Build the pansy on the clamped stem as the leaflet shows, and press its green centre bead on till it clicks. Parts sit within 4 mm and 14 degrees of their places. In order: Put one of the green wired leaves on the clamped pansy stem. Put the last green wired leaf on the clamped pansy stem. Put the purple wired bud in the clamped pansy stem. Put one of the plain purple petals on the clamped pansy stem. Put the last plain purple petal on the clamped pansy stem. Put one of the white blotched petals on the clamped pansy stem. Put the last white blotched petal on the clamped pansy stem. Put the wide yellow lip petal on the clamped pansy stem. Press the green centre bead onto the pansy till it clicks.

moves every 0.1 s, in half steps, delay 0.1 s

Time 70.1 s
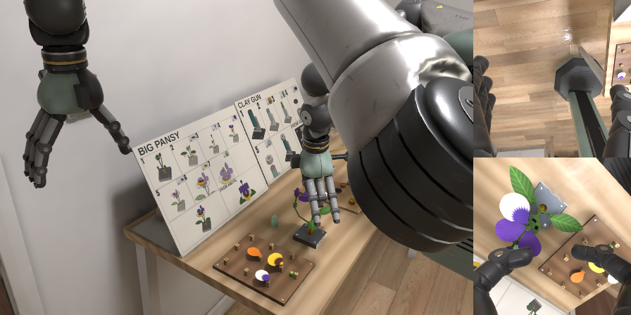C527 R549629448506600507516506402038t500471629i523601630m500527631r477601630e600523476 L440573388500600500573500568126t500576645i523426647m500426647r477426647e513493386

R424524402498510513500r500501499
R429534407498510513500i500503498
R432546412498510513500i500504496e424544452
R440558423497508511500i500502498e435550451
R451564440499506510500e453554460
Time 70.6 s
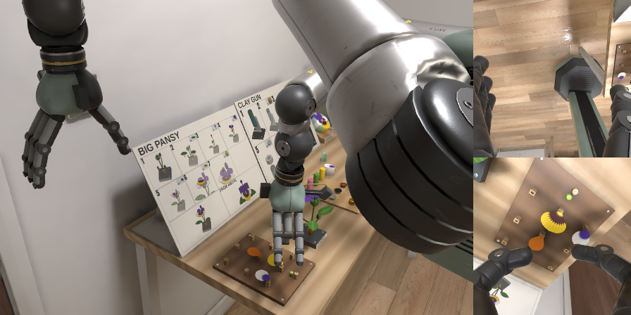C527 R528638423496600505506505400038t500471629i523601631m500527631r477603629e577533465 L439573388500600500573500568126t500576645i523426647m500426647r477426647e513493386

R468566458499504507500e466550466
R484558479500502504500
R495544491
R501528497
R503512501
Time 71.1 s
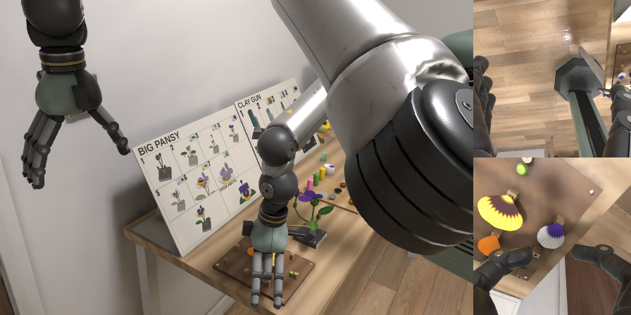C527 R520654412492600505502505400038t500471629i523602629m500527631r477603629e568545456 L439573387500600500573500568126t500576645i523426647m500426647r477426647e513493386

hold
hold
hold
R503502501499500503500
R503508501
R503512501
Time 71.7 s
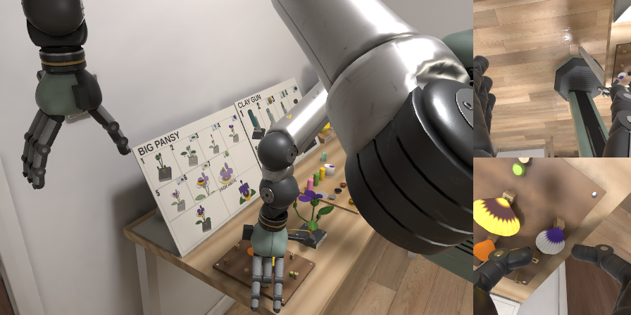C527 R520656412491599504502505400038t500471629i523602629m500527631r477603629e569546456 L439573387500600500573500568126t500576645i523426647m500426647r477426647e513493386

R503512501501498502500
R503510501
R504506498501500502500
R504502498
hold
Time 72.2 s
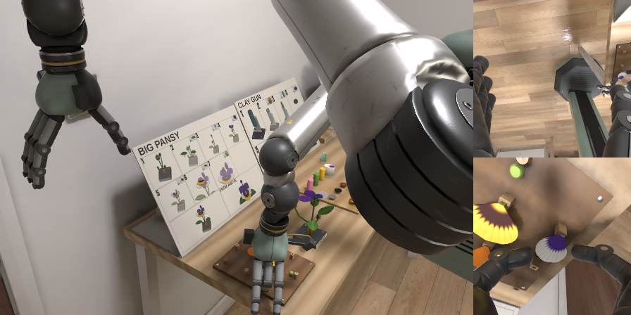C527 R520659413490599505502505400038t500471629i523602629m500527631r477603629e569548456 L439573387500600500573500568126t500576645i523426647m500426647r477426647e513493386

hold
hold
hold
R503498501
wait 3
Rt500504500m500497500
Rt500505500m500495500
Rt500505500
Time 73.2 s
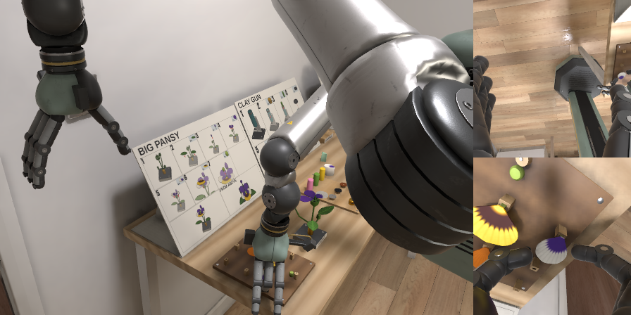C527 R520659413490599505502505400037t500472629i523602629m500527631r477603629e569548457 L439573387500600500573500568126t500576645i523426647m500426647r477426647e513493386

Rm500495500
Rt500503500m500495500
Rt500498500m500499500
Rt500500499i500497502m500497498r500497503
Ri500494505r500494505
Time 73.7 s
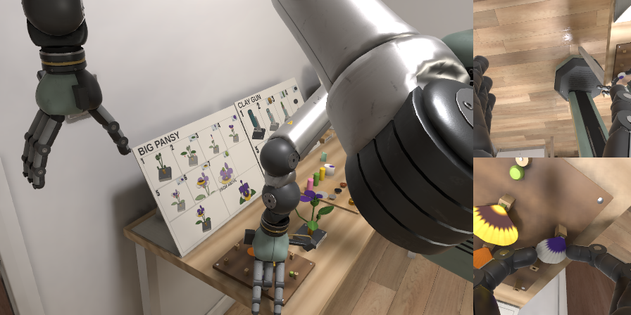C527 R520659413490599505502505400027t500476629i523602629m500521631r477603629e569548457 L439573387500600500573500568126t500576645i523426647m500426647r477426647e513493386

Rt500503499i500494505m500495498r500494505
Ri500494505m500496499r500494505
Ri500494505r500494505
Ri500493505r500494504
Rr500498502
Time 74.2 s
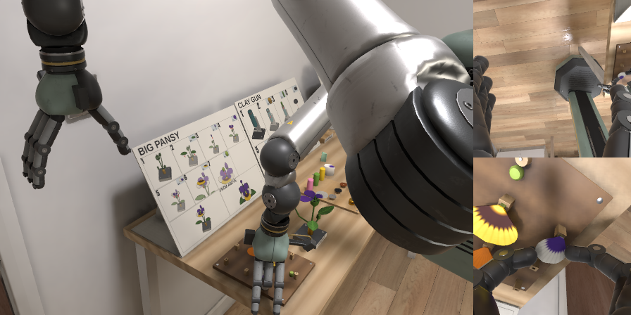C527 R520659413490599505502505400026t500476629i523595636m500520630r477595635e569548456 L439573387500600500573500568126t500576645i523426647m500426647r477426647e513493386

R502496499i500497502
R502492499i500498501r500498501
R502486499t500502499i500498501m500496499r500499501
R502484499r500499501
R503474501i500498501r500499501
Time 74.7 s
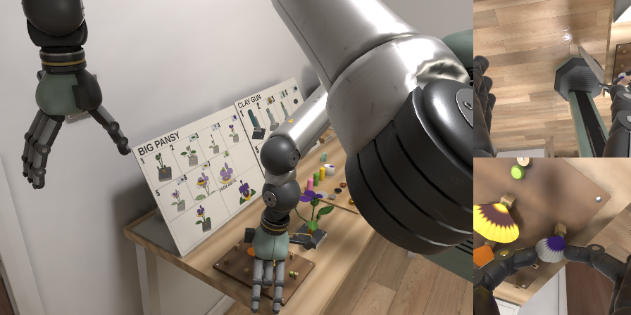C527 R520657413489599505502505400025t500476629i523589640m500519630r477591638e569548457 L439573388500600500573500568126t500576645i523426647m500426647r477426647e513493386

R504460503500496500500t500503499m500496499r500501499
R510442510499484498500
R524424523498466496500
R536422537498448496500
R545434549498434496500e558428544
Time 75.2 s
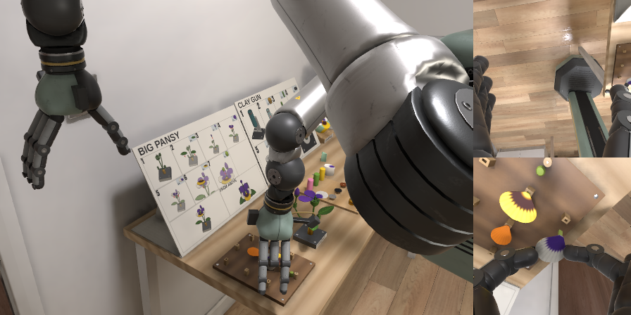C527 R522644416490599503516505401024t500477629i523587641m500519630r477590639e573538462 L439573387501600500573499568126t500576645i523426647m500426647r477426647e513493386

R548448556498426496500e562438539
R550458559499420498500
R551470561499418498500
R550476559497418499500
R550482559496420502500
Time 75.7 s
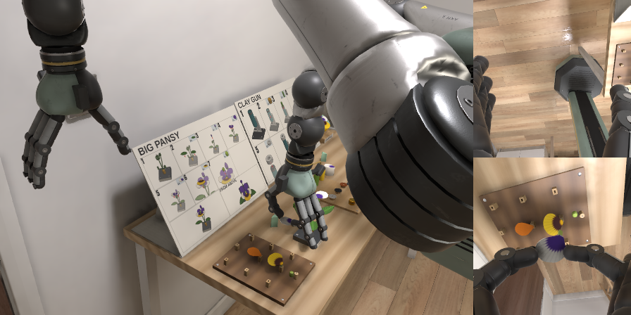C527 R535631431492600496576503435024t500477629i523587641m500519630r477589640e592522473 L440573388501600500573500568126t500576645i523426647m500426647r477426647e513492386

R550486559497418504500e571474521
R549490557496422505500e562476514
R546496550496430505500
R537500544497438504500
R530502534497450504500e534510509
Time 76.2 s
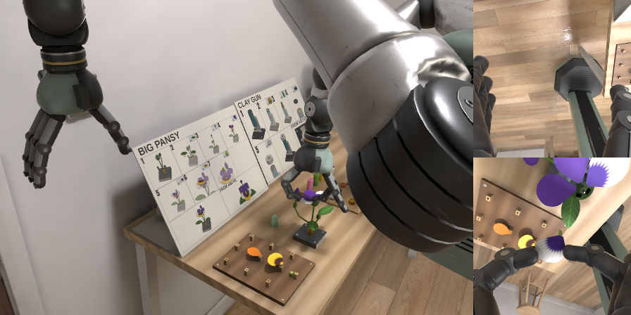C527 R548628447495599487600506503024t500477629i523587641m500519630r477589640e611516478 L440573388500600500573500568126t500576645i523426647m500426647r477426647e513493386

R522504524497464504500e530520509
R515506515499478503500e514514504
R508506507500488500500
R505502502500494500500
hold
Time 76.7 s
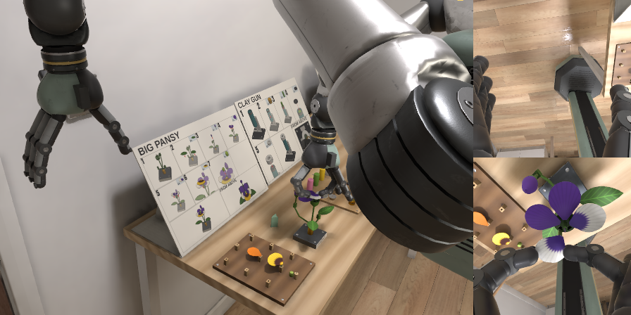C527 R554630453497599484594509533024t500477629i523587641m500519630r477589640e617518480 L440573388500600500573500568126t500576645i523426647m500426647r477426647e513493386

R501498497
hold
hold
hold
R500498496
hold
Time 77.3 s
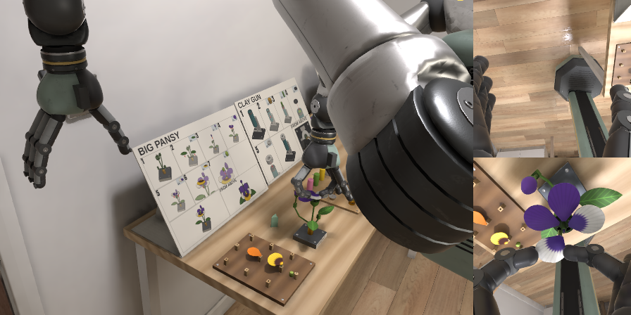C527 R554630453497599484594509534024t500477629i523587641m500519630r477589640e618518480 L440573388500600500573500568126t500576645i523426647m500426647r477426647e513493386

hold
hold
R501502497505500502500
R500504496508500502500
R500506496505500502500
R501506497
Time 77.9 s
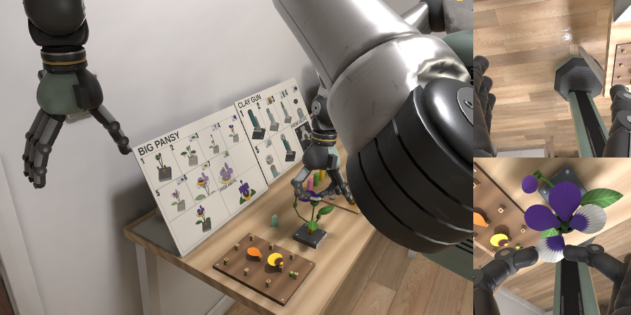C527 R554631453496599487594509534024t500477629i523587641m500519630r477589640e617518480 L440573388500600500573500568126t500576645i523426647m500426647r477426647e513493386

R502506499
R502504499
R499504498
R499504498
hold
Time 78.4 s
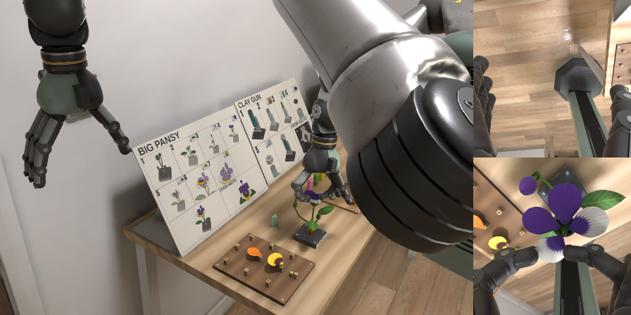C527 R554632453496599487594508534024t500477629i523587641m500519630r477589640e617519480 L440573388500600500573500568126t500576645i523426647m500426647r477426647e513493386

R499500498
hold
hold
R501502497t500502500r500503498
Rt500501500m500499500r500501499
R502502499t500499500m500501500r500501500
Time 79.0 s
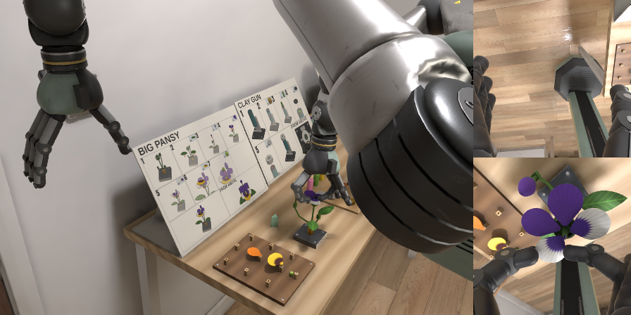C527 R554633453496599488594509534024t500477629i523587641m500519630r477590640e616520480 L440573388500600500573500568126t500576645i523426647m500426647r477426647e513493386

R502502499
Rt500498500m500502500
Rt500498500r500500501
R501498497t500496500m500504500r500501500
R501494497t500493500i500505497m500507500r500504497
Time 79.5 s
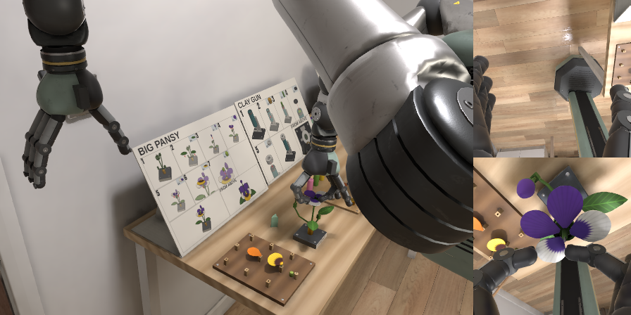C527 R554634453496599487594509534027t500475629i523587641m500520630r477590639e616520480 L440573388500600500573500568126t500576645i523426647m500426647r477426647e513493386

R502480495t500491501i500510493m500510500r500506495
R500466487503498501500i500512492m500509500r500510492
R478464460508486502500i500510492r500509493
R452470433512474505500t500498500i500507495r500507494
R425488420516464505500
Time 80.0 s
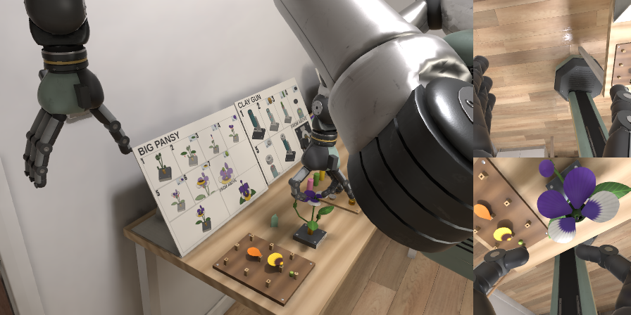C527 R551628447495599491591509541047t500467629i523600632m500531631r477600632e614517479 L440572388500600500573500568126t500576645i523426647m500426647r477426647e513493386

R410508419519458506500i500504496r500501499e364494451
R408534423521454505500r500504496
R420554432521456505500r500504496
R445574448518464504500
R472586470515472503500r500503498
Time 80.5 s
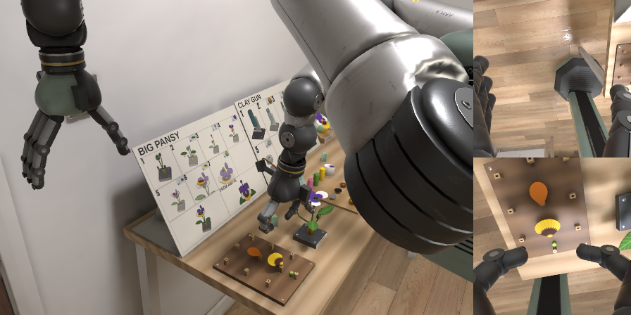C527 R527636427491599506567502574048t500466629i523599632m500532631r477600632e581518466 L439573387501600500573500568126t500576645i523426647m500426647r477426647e513493386

R498580488510482501500r500502498
R516564500504492503500r500504497
R519546506501498502500r500502498
R515528506e507530510
R511512503
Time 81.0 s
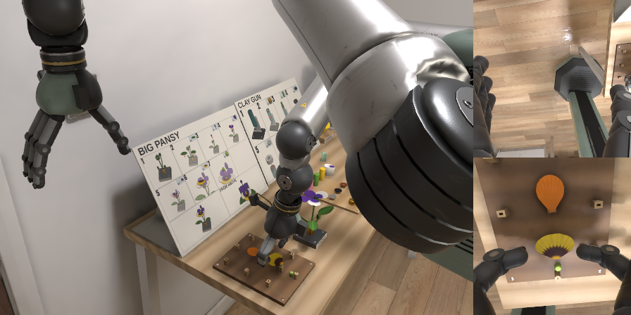C527 R528654425489599511558498581048t500466629i523599632m500532631r477602630e571531460 L439573388500600500573500568126t500576645i523426647m500426647r477426647e513493386

Rr500502498
hold
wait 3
R503498501
Rr500503497
hold
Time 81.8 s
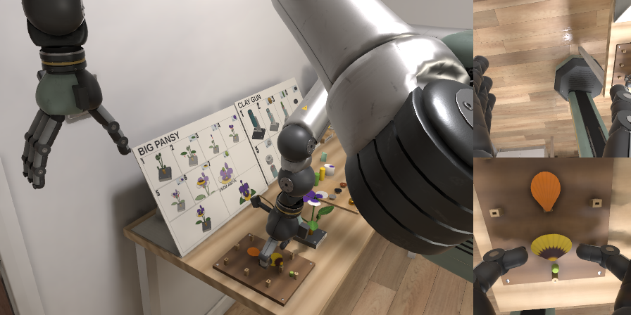C527 R528655426489599511558498581048t500466629i523599632m500532631r477600631e572533461 L439573388500600500573500568126t500576645i523426647m500426647r477426647e513493386

hold
R502502499
R502506499
R503512501498498501500
R503512501
R502510499
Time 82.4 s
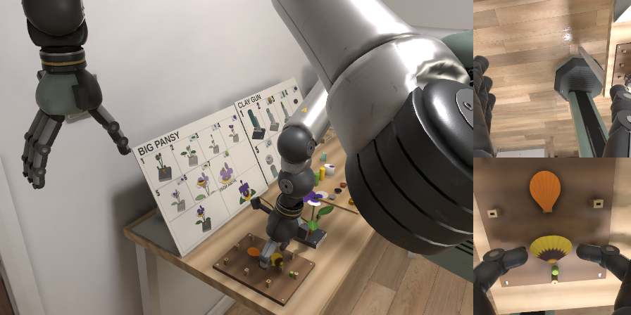C527 R529656426489599510558498582048t500466629i523599632m500532631r477600631e572535461 L439573387500600500573500568126t500576645i523426647m500426647r477426647e513493386

Re506520503
R504502498
hold
hold
hold
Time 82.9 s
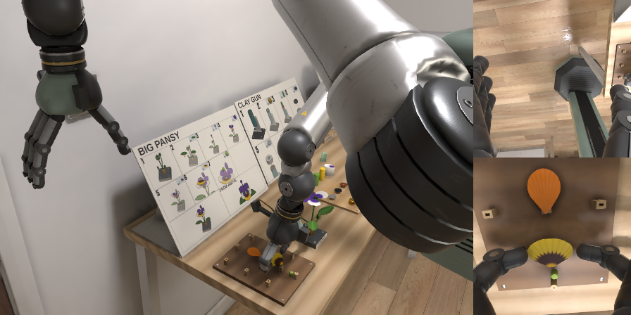C527 R529658426489599510558499582048t500466629i523599632m500532631r477600631e573537462 L439573388500600500573500568126t500576645i523426647m500426647r477426647e513493386

Rt500503500i500504497m500497500r500502498
Rt500504500m500495500
hold
Rm500495500
Rt500503499m500498499
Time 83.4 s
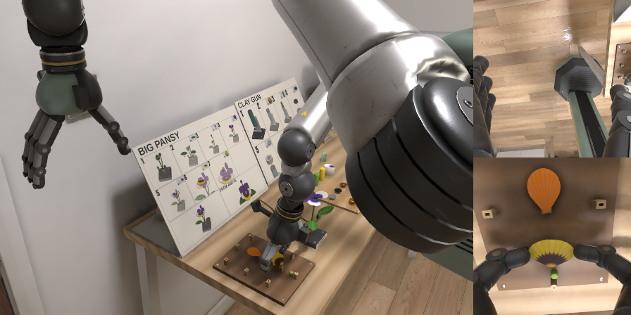C527 R529658426489599510558499582042t500469629i523602629m500529631r477599632e573537462 L439573388500600500573500568126t500576645i523426647m500426647r477426647e513493386

Rt500504498i500496503m500496498r500500499
Ri500494505r500498502
Rt500504499i500494505m500496499r500497502
Ri500494505r500498502
Ri500494505
Ri500494504r500496503
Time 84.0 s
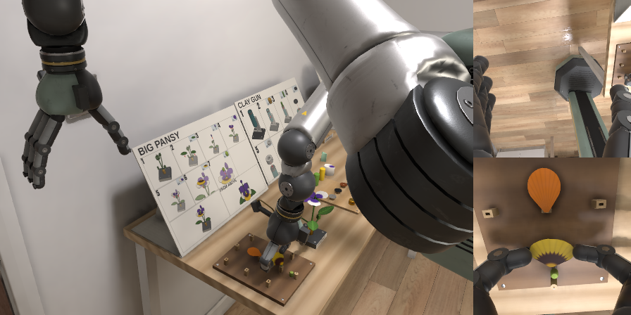C527 R529658426489599510557499582040t500471628i523596634m500528630r477595635e573537462 L439573387500600500573500568126t500576645i523426647m500426647r477426647e513493386

R500496500i500497502r500497502
R500490500
R502486499i500498501m500496499r500498501
R502484499m500496499r500497502
R502472499
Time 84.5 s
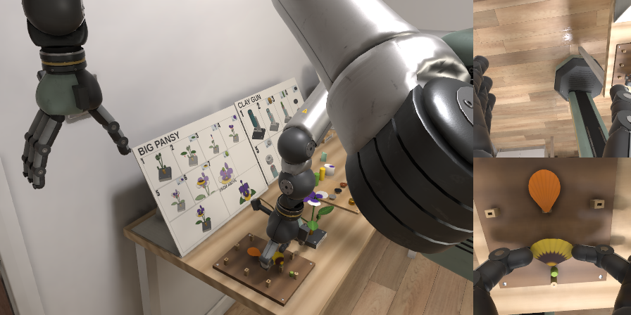C527 R529656426489599510558498582038t500471629i523591638m500527630r477592638e574536462 L439573388500600500573500568126t500576645i523426647m500426647r477426647e513493386

R502454499500502500500t500503499i500497502r500497502
R504432500498514501500
R508412502494532501500
R514410508491552500500
R520424516488570499500
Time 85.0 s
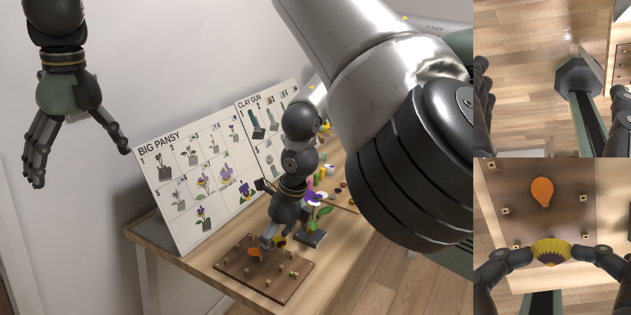C527 R529641426489599509567501574037t500472629i523587641m500526630r477588640e577527465 L439573387501600500573500568126t500576645i523426647m500426647r477426647e513493386

R529444523487582498500e543476525
R533462528489586497500e543488525
R535472531490588499500e545496524
R538480532492586498500
R540486533493586495500
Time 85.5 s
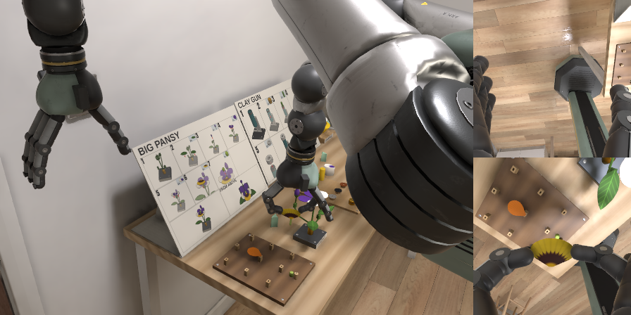C527 R536627433496600505600504508036t500472629i523586641m500526630r477588640e590521471 L439573388501600500573500568126t500576645i523426647m500426647r477426647e513493386

R540490533493586495500
R541492534494586494500e544504517
R540494535496586493500e538482511
R539496534498586492500e535490510
R538498532498586492500e535506510
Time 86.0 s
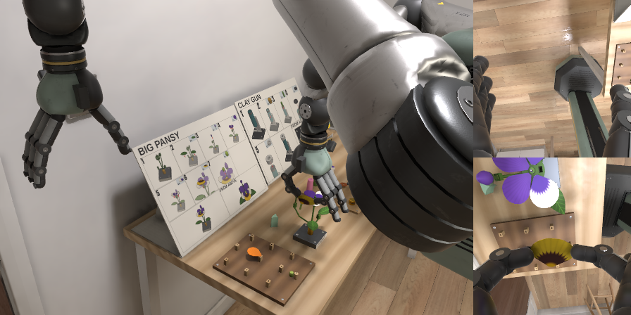C527 R547625443502600499573498432036t500472629i523586641m500526630r477588640e603521477 L440573388500600500573500568126t500576645i523426647m500426647r477426647e513493386

R538500532500584491500e535508510
R538502532501586488500e529496507
R531502528502584487500e521490505
R526504522503576489500e513502502
R520508516503564489500e509512504
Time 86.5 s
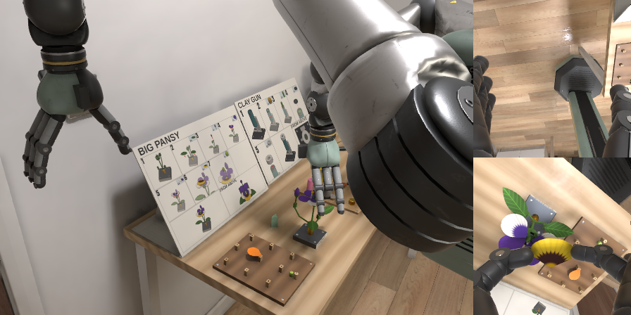C527 R557625452509599494499494400036t500472629i523586641m500526630r477588640e612520479 L440573388500600500573500568126t500576645i523426647m500426647r477426647e513493386

R515508510502554492500e506514503
R509510504503540494500
R505512502503526496500
R502510499501514497500
hold
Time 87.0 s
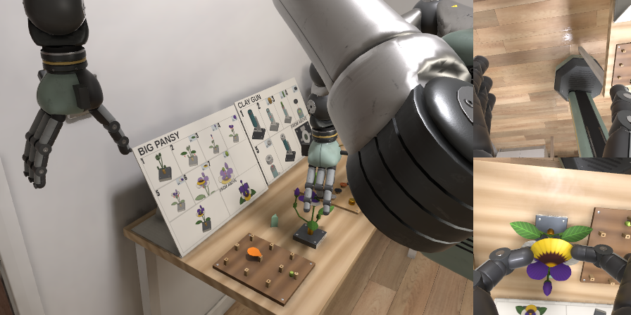C527 R561628455513599491455498411036t500472629i523586641m500526630r477588640e614523480 L440573388500600500573500568126t500576645i523426647m500426647r477426647e513493386

R501500497
hold
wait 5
R501500497495494498500
R503500496491490496500
R503502496493492495500
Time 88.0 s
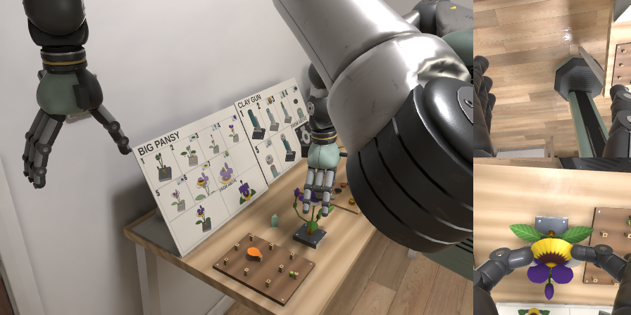C527 R561629455514598489455497411036t500472629i523586641m500526630r477588640e613524480 L440573388500600500573500568126t500576645i523426647m500426647r477426647e513493386

R501502497
R501502497
R501504497
R502506499
R502506499
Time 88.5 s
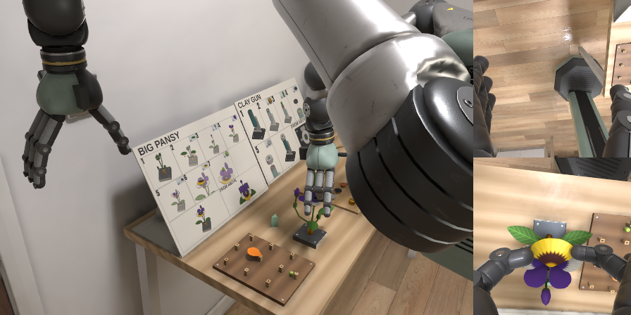C527 R561630455517598487458495409036t500472629i523586641m500526630r477588640e612525480 L440573388500600500573500568126t500576645i523426647m500426647r477426647e513493386

R501504497
R501502497
hold
R501500497
hold
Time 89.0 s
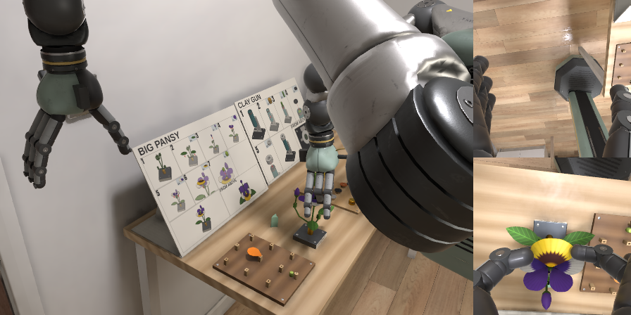C527 R561631455517598487458495409036t500472629i523586641m500526630r477588640e612526480 L440573388500600500573500568126t500576645i523426647m500426647r477426647e513493386

hold
R499500498t500503499
R499502498t500501500i500504497m500499500r500503498
R501504497t500497500i500511492m500503500r500510493
Rt500494501i500513491m500506501r500512491
Rt500494501i500512491m500507501r500510492
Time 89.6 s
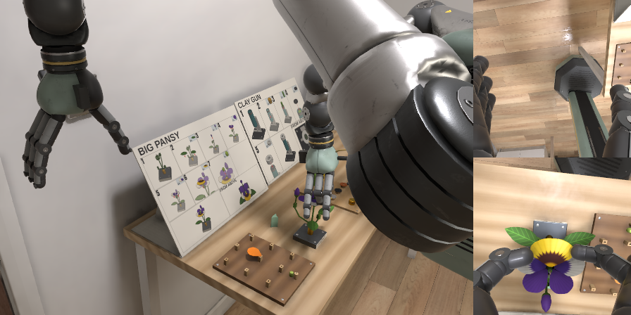C527 R561632455517598487458495409038t500471629i523593637m500527630r477594636e611526480 L440573388500600500573500568126t500576645i523426647m500426647r477426647e513493386

Rt500494501i500507494r500506494
Rt500497500i500503497m500502500
R501494497t500499500i500503497r500502498
R503482494498498501500i500503498
R504472486499490503500
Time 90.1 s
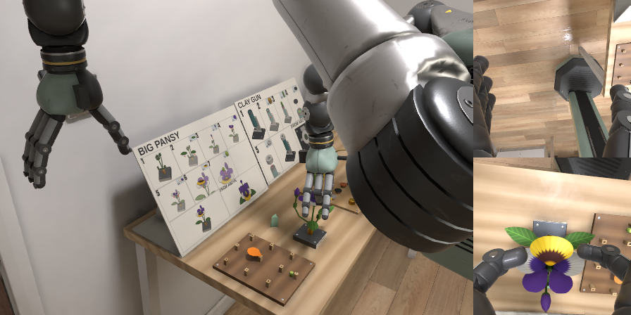C527 R561632454517598487458495409049t500466629i523600632m500533631r477602629e611526480 L440573388500600500573500568126t500576645i523426647m500426647r477426647e513493386

R497476465497466506500i500503497
R487486446494440510500
R473494437493424513500i500501499e455486488
R466498437492416515500e448486483
R462502439492412515500e444490480
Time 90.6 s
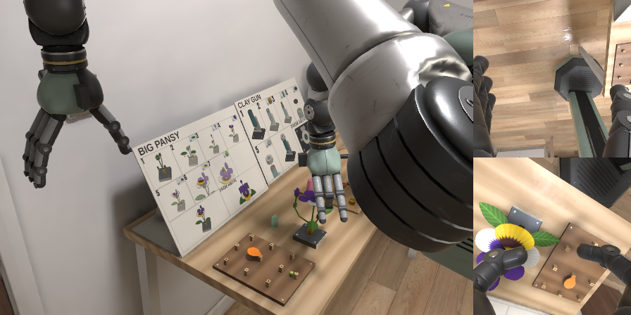C527 R557627443514598489506488401049t500466630i523603629m500532631r477602629e608522479 L440573388500600500573500568126t500576645i523426647m500426647r477426647e513493386

R463504440493412513500
R463506445495412512500
R464510447496412514500
R462514448496412514500
R464518451497414511500e442496468
